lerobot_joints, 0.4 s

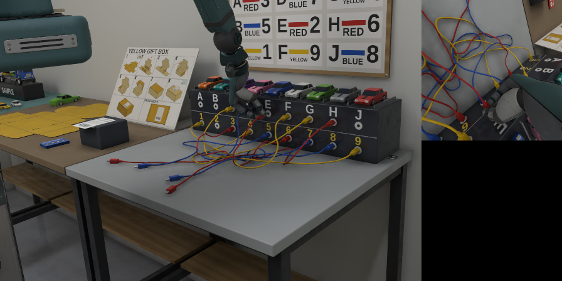R joints -21 67 84 8 -101, 644 184 99, 58 -41 -70, -20 76 -61, 0, tips 14 36 124, 16 58 126, 7 45 64. Torso joints 809. Base. Camera -28 -909 407, 41 87 -28, 89 -44 -7
{"j1.pos": -20.8, "j2.pos": 66.8, "j3.pos": 83.9, "j4.pos": 7.5, "j5.pos": -100.8, "grip.pos": 0, "thumb_x.pos": 14.4, "thumb_y.pos": 36.2, "thumb_z.pos": 124.1, "index_x.pos": 15.8, "index_y.pos": 57.9, "index_z.pos": 125.5, "middle_x.pos": 6.5, "middle_y.pos": 45.0, "middle_z.pos": 64.2, "t1.pos": 809.0, "forward.pos": 0.0, "left.pos": 0.0, "turn_left.pos": 0.0}

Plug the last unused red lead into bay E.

{"j1.pos": -20.8, "j2.pos": 67.7, "j3.pos": 81.3, "j4.pos": 9.5, "j5.pos": -99.7, "grip.pos": 0, "thumb_x.pos": 17.0, "thumb_y.pos": 49.0, "thumb_z.pos": 120.1, "index_x.pos": 17.4, "index_y.pos": 46.3, "index_z.pos": 121.8, "middle_x.pos": 6.5, "middle_y.pos": 45.1, "middle_z.pos": 63.8, "t1.pos": 809.0, "forward.pos": 0.0, "left.pos": 0.0, "turn_left.pos": 0.0}
